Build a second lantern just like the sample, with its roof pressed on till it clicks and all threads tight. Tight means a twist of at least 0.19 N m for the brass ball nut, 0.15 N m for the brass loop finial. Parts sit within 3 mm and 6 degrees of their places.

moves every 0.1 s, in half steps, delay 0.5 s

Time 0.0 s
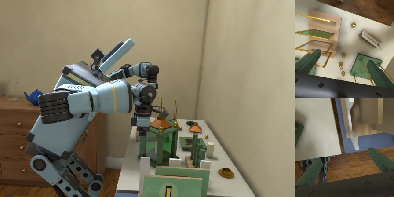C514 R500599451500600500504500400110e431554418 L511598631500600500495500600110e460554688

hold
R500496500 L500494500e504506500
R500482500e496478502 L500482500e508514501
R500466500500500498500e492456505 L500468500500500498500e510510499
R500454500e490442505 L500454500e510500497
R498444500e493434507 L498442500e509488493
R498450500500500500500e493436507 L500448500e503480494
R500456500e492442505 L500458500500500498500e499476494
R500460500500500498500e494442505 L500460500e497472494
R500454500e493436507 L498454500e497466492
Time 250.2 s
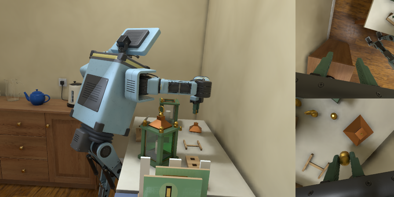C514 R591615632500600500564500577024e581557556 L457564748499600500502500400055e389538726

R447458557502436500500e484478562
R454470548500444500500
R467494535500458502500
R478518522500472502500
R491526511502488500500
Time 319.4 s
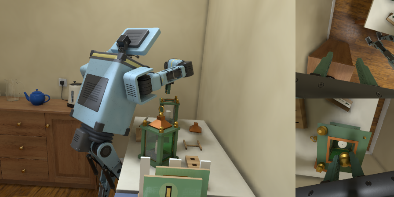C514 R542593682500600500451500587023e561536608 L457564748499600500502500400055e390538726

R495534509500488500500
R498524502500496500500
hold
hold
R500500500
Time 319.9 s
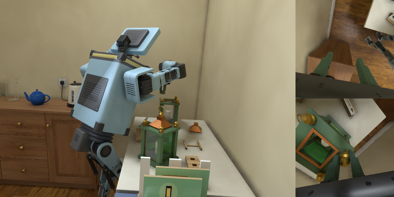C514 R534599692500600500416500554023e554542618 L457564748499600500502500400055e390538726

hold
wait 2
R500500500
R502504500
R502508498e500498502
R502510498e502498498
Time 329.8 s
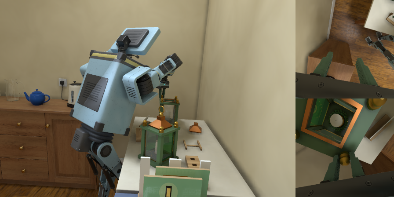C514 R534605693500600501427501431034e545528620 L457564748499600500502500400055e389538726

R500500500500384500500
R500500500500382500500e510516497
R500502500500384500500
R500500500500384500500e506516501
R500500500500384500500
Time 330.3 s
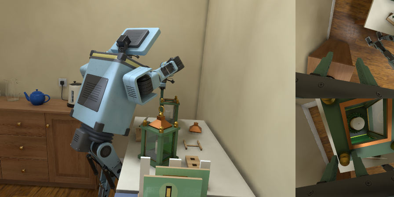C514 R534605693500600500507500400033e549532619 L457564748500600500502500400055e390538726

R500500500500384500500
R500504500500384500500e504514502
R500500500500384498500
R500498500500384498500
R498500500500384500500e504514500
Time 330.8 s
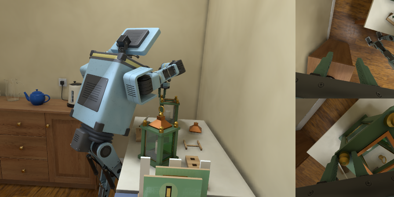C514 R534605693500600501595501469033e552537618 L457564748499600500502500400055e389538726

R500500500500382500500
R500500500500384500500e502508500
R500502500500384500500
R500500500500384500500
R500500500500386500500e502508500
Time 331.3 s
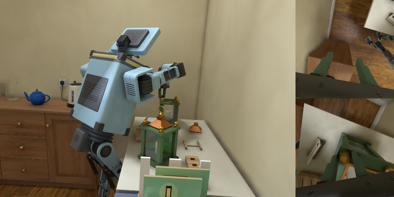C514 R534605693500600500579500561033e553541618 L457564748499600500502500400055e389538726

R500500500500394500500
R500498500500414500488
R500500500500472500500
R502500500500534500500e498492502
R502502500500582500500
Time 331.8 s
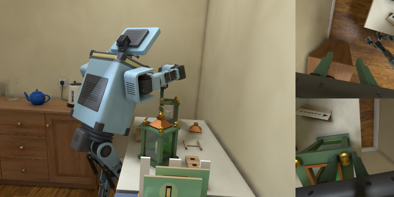C514 R534605693499600500473500596033e554545618 L457564748499600500502500400055e389538726

R502500500500606498500
R502500500500616498496e496488500
R502500500500616500500
R502500500500616500500e496486500
R502500500500616500500
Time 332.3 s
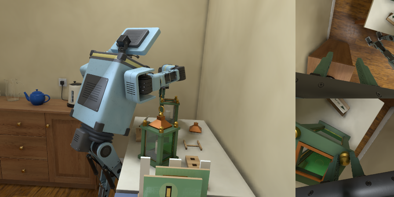C514 R534605693499600500442500581024e554545618 L457564748499600500502500400055e389538726

R502500500500616500500e496484500
R502500498500618500500
R502500498498618500500e494484501
R502500498498616500500
R502500500500616500500e492482503
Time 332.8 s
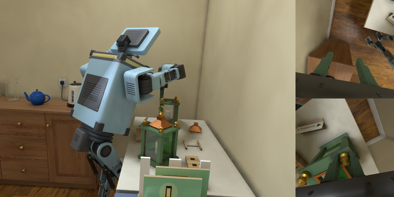C514 R534605693499600500540500592024e553542618 L457564748499600500502500400055e389538726

R502500500500618500500
R502500500500616500500
R502500500500616500500e490480503
R502500500500616500500
R502500500500616498500
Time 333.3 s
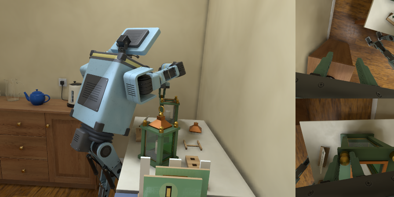C514 R534605693499600501600501497024e552538618 L457564748500600500502500400055e390538726

R502500500498616498500e486482503
R502500500500616500500
R502500500500618500500e484476503
R502500500500614500500
R502500500500606498500
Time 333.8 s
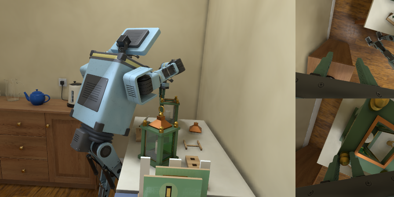C514 R534605693499600501544501410024e550534619 L457564748499600500502500400055e390538726

R502500500500586498510e486482503
R502498500500528500509
R500498500500466500500
R498504498500422500500e510512499
R500500500500398500500
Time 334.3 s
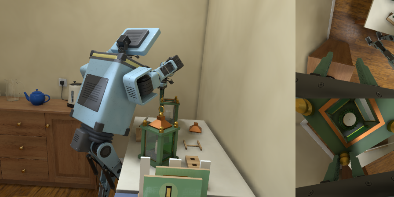C514 R534606693500600501442500418024e546529620 L457564748499600500502500400055e390538726

R500500500500388500500
R500498502500388500500e512516495
R500500500500386500500
R500500500500388500500
R500502500500388500500e510516497
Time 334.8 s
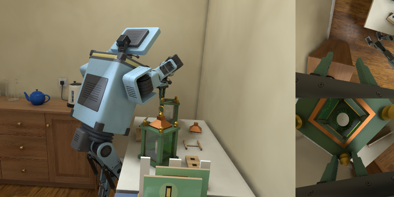C514 R534606693500600501454500411033e547530619 L457564748499600500502500400055e390538726

R498500500500388500500
R498500500500386500500
R500500500500386500500e506514499
R502502500500388500500
R500500500500388500500
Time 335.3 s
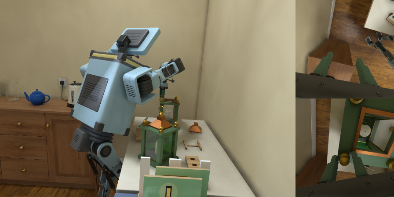C514 R534605693500600501545501411033e550534619 L457564748499600500502500400055e390538726

R500502500500388498500e504514500
R500500500500388498500
R498500500500388500500e502508500
R500500500500388500500
R500498500500388500500
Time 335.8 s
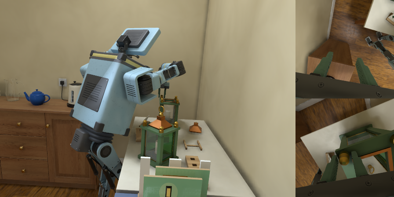C514 R534605693499600501600501505033e553540618 L457564748500600500502500400055e390538726

R500502500500386500500e502508500
R500502500500386500500
R500498500500388500500
R500500500500388500500e502510500
R500500500500388500500
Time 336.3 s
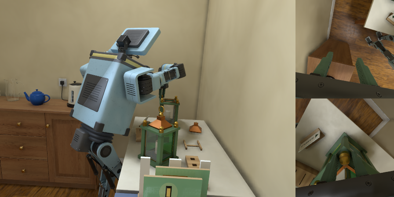C514 R534605693500600500546500589033e554543618 L457564748499600500502500400055e390538726

R500500500500388500500
R500502500500390500500e502506500
R500500500500398500500
R500498500500412500500
R500498500502446500500
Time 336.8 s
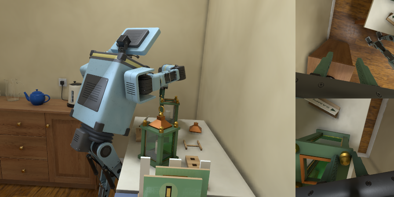C514 R534605692500600500455500589033e554545618 L457564748499600500502500400055e389538726

hold
R500502500500498500500
hold
R500500500500504500467
R500500500500526500500e498492500
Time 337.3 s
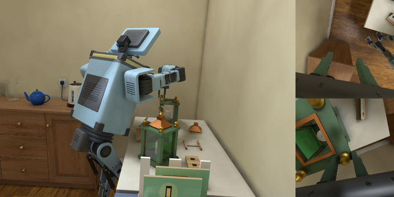C514 R534605693500600500401500514033e554547618 L457564748499600500502500400055e390538726

R500500500500554500500
R500500500500580500500
R502500500500598500500e500492498
R502500500500606500500
R502500500500608500500e498490500
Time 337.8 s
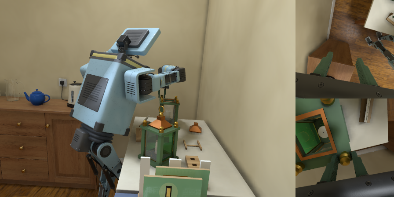C514 R534606692500600500400500509024e555547618 L457564748499600500502500400055e390538726

R502498500500608500500
R502498500500606500500e498490500
R502498500500606500500
R502498500500606500500e496486500
R502498500500608500500
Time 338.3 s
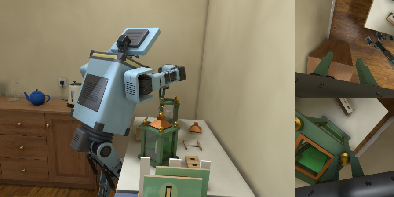C514 R534606693500600500439500579023e554545618 L457564748499600500502500400055e389538726

R502498500500608500500e496486500
R502498498500608500500
R502498498500606500500e498488500
R502498498500606500500
R502498498498606500500e494482499
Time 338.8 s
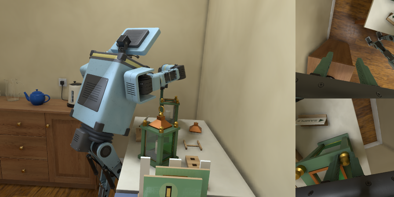C514 R534606693500600500532500595023e553543618 L457564748500600500502500400055e389538726

R502498498498606500500
R502498498500608500500
R502498498500608500500e492482503
R502498498500606500500
R502498498500600500500
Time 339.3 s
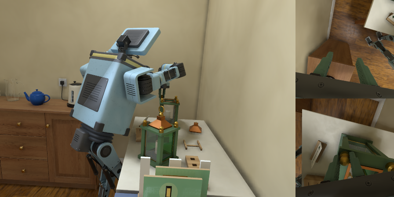C514 R534606693500600501597500524023e552539618 L457564748499600500502500400055e390538726

R500498498500592500500e492482501
R500498498500576500500
R500498498500562500500
R500498498500556500500
R500498498500556500500
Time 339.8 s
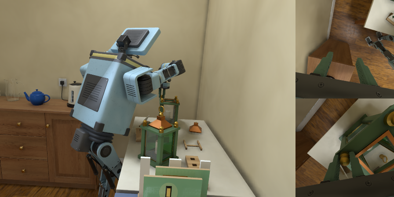C514 R534606693500600501574501432023e551536619 L457564748499600500502500400055e389538726

R500498500500556500500e490484501
R500498500500554500500
R500498500500540500500
R500500500500484500500 L500500500
hold
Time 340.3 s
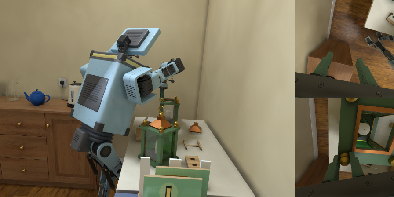C514 R534606693500600501518501402023e549533619 L457564748499600500502500400055e390538726

hold
hold
hold
R500500500500522500500
R500500500500540500500e494490501
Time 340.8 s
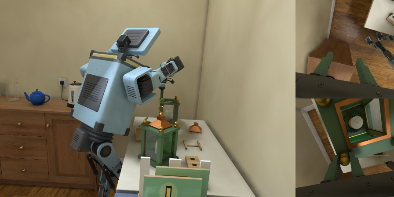C514 R534606693500600501499501400023e549532619 L457564748499600500502500400055e390538726

R500500500500532500500
hold
hold
hold
hold
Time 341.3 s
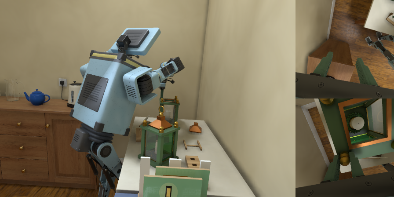C514 R534606693500600501486501401023e548531619 L457564748499600500502500400055e390538726

R500500500500502500513
hold
hold
hold
hold
hold
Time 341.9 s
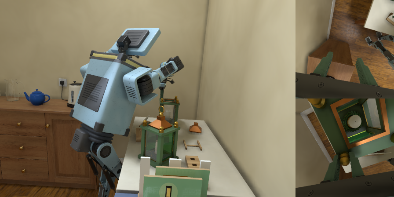C514 R534606693500600501481501402023e548531619 L457564748499600500502500400055e390538727

R500488500
R500474500
R500454500
R504442500
R524448496
R545466492500500500516e511486485
R569484490e520498480
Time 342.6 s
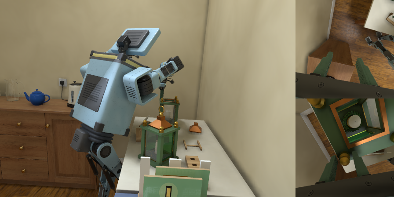C514 R534604693500600500480500402036e548530619 L457564748499600500502500400055e390538727

R587494486500502500500e526508482
R599504483e532518479
R603502481500502500500e528516479
R600508475
R597518467500502500500
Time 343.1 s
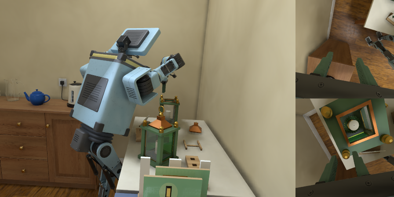C514 R540592692500600501480501402048e550526615 L457563748500600500502500400055e390538726

R591530458
R582540450500502500500
R569550442e538516454
R558556434e537510444
R548562429
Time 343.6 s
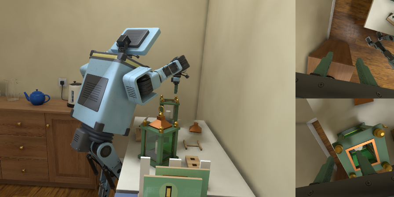C514 R567593686500600501479501402052e559531609 L457564748499600500502500400055e390538726

R542566428500502500500
R540566428
R538566430e533536441
R536564432500502500500
R534560437
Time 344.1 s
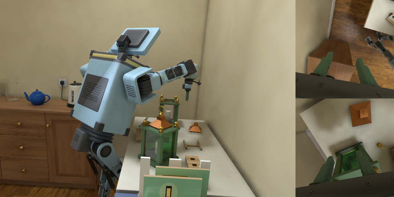C514 R587606671500600501478501403052e569536596 L457564748500600500502500400055e390538726

R526554451
R515552468
R509538485
R504524496
R500510500
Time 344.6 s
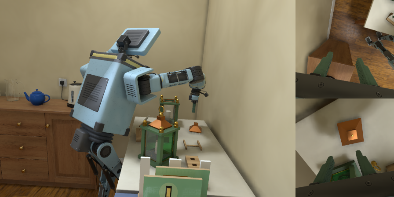C514 R597624652500600501476501403052e577545581 L457564748499600500502500400055e390538726

hold
R500500500
hold
hold
R500512500
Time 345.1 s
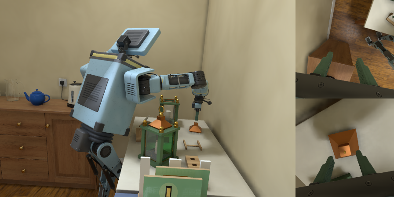C514 R600634646500600501476501403052e578549578 L457564748499600500502500400055e390538726

R500526500498500500500
R500542500e499532506
R500548500e499536506
R500542498e498528504
R500526500
R500512500
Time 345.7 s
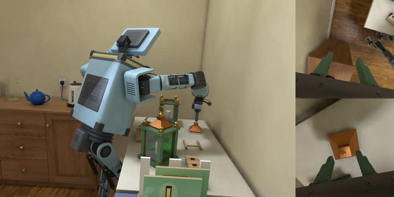C514 R600637646500600501476500403052e578551579 L457564748499600500502500400055e390538726

hold
R500500500
R500500500500502500460
R500500500500502500460
R500500500500500500460
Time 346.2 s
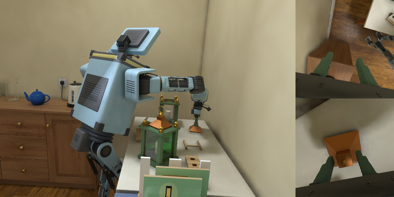C514 R600646646500600500476500403052e578557581 L457564748499600500502500400055e390538726

R500500500500500500464
hold
hold
hold
hold
R500486500
